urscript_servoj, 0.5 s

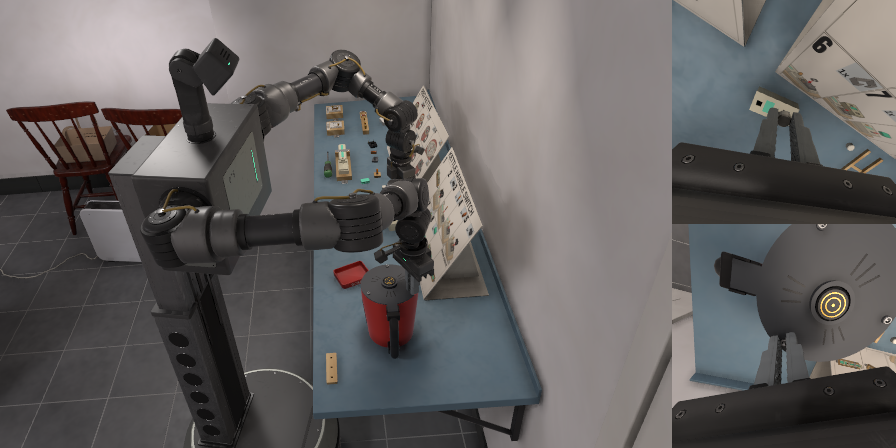R joints 97 -1 -112 79 -69 11 130, 541 -19 194, 0 0 -100, -65 76 0, 8. L joints 95 63 -122 95 -62 0 -23, 460 503 123, 0 0 -100, 58 -82 0, 16. Torso joints 833. Base. Camera 623 -1080 1219, -19 77 -61, 98 19 -7
servoj([1.6938, -0.0183, -1.9562, 1.3824, -1.2100, 0.1939, 2.2729]) # right
rq_move(237) # right
servoj([1.6554, 1.0920, -2.1338, 1.6572, -1.0802, -0.0036, -0.4037]) # left
rq_move(219) # left
set_torso([0.833])
set_base([0.000, 0.000, 0.0000])

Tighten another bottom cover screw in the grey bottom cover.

servoj([1.6729, -0.0132, -1.9137, 1.3721, -1.2534, 0.1667, 2.6366]) # right
rq_move(206) # right
servoj([1.6556, 1.0918, -2.1339, 1.6562, -1.0805, -0.0029, -0.4044]) # left
rq_move(235) # left
set_base([0.000, 0.000, -0.0002])
